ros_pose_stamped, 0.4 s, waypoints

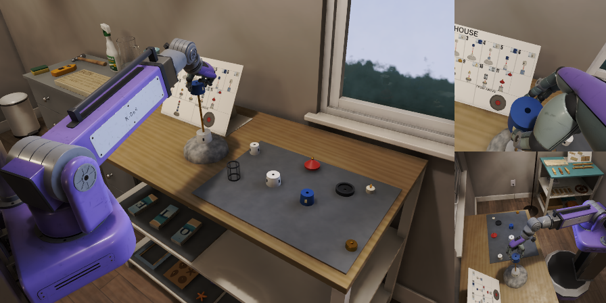R 599 354 1082, -5 45 -89, 99 13 1, 45, tips 16 15 122, 24 75 123, 6 76 123, -8 29 64, -17 31 56. Camera 23 -703 1565, 45 71 -54, 81 -58 -9
pose: {position: {x: 0.5987, y: 0.3538, z: 1.0824}, orientation: {x: -0.642, y: -0.730, z: -0.158, w: 0.174}}
gripper: {position: 0.0452}
thumb: {thumb_x: 0.0162, thumb_y: 0.0152, thumb_z: 0.1220}
index: {index_x: 0.0241, index_y: 0.0747, index_z: 0.1228}
middle: {middle_x: 0.0061, middle_y: 0.0759, middle_z: 0.1229}
ring: {ring_x: -0.0078, ring_y: 0.0287, ring_z: 0.0641}
little: {little_x: -0.0170, little_y: 0.0313, little_z: 0.0563}

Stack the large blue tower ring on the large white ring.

pose: {position: {x: 0.5985, y: 0.3538, z: 0.9749}, orientation: {x: -0.642, y: -0.731, z: -0.155, w: 0.173}}
gripper: {position: 0.0306}
thumb: {thumb_x: 0.0167, thumb_y: 0.0302, thumb_z: 0.1190}
index: {index_x: 0.0235, index_y: 0.0673, index_z: 0.1221}
middle: {middle_x: 0.0059, middle_y: 0.0672, middle_z: 0.1210}
ring: {ring_x: -0.0080, ring_y: 0.0287, ring_z: 0.0628}
little: {little_x: -0.0165, little_y: 0.0313, little_z: 0.0570}
